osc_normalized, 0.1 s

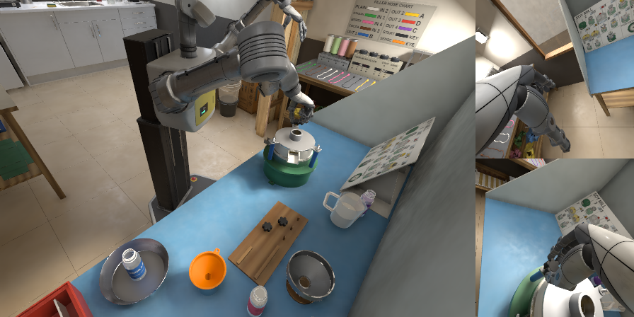R 525 48 985, -1 0 -100, 90 43 -1, 23, tips 15 31 134, 27 70 135, 7 70 135, -11 47 60. L 386 555 1196, 0 0 -100, -100 0 0, 104, tips 9 10 133, 25 -112 135, 7 -113 135, -11 -113 131. Base. Camera 501 -834 1464, -19 74 -65, 95 30 7

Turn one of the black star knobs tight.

[0.002, 0.001, 0.001, -0.002, 0.001, -0.337, 0.84, 0.000, 0.000, 0.000, 0.000, 0.000, 0.000, 0.000, 0.000, 0.000, 0.000, 0.000, 0.000, 0.000, 0.000, 0.000, 0.000, 0.000, 0.000, -1.00, 0.000, 0.000, 0.000, 0.000, 0.000, 0.000, 0.000, 0.000, 0.000, 0.000, 0.000, 0.000, 0.000, 0.000, 0.000]
